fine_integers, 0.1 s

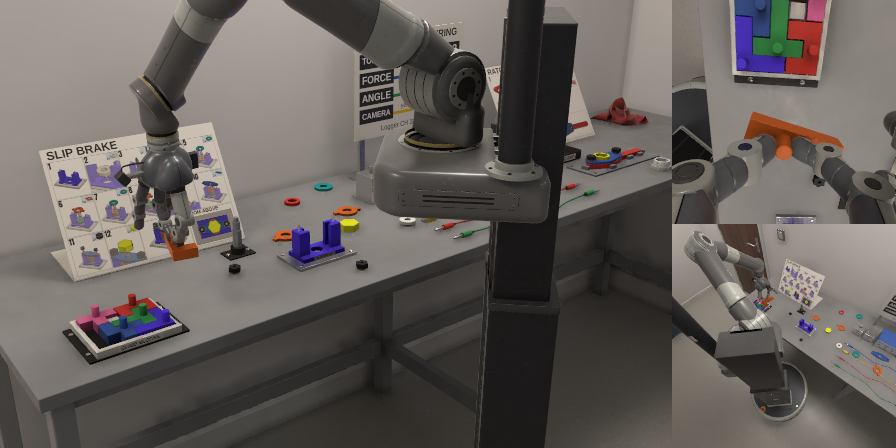R 569 3 977, 0 -4 -100, 72 -69 3, 10, tips 0 -18 175, 30 95 176, 0 15 178, -30 98 175. Base. Camera 34 1389 1582, 14 -92 -38, -99 -15 -1
56875,298,97654,28556,12112,-336,1040,0,-1826,17541,3034,9509,17598,0,1544,17776,-3035,9813,17530,0,0,0

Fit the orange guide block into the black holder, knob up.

59993,4452,96341,28105,13243,-145,0,0,-1335,17349,3034,9486,17607,0,753,17459,-3034,9776,17548,-2,0,-1
